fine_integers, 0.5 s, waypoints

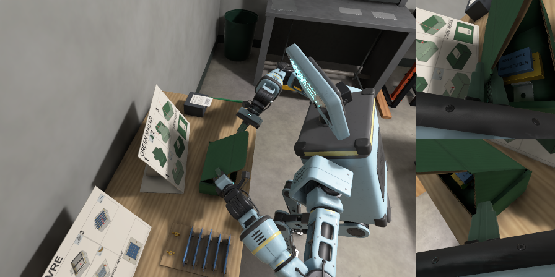R 466 93 979, 22 75 -62, 96 -28 0, 0. L 457 317 986, 64 -67 -36, -60 -15 -79, 6. Base. Camera 269 843 1833, 27 -59 -76, -90 -44 2
46609,9325,97900,-19488,-14696,-9393,0,45726,31676,98561,-15438,19749,-17017,645,0,0,0

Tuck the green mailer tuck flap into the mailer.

43730,9417,107477,-19616,-14751,-9215,35,45667,31711,98395,-15423,19745,-17176,0,-1,6,2
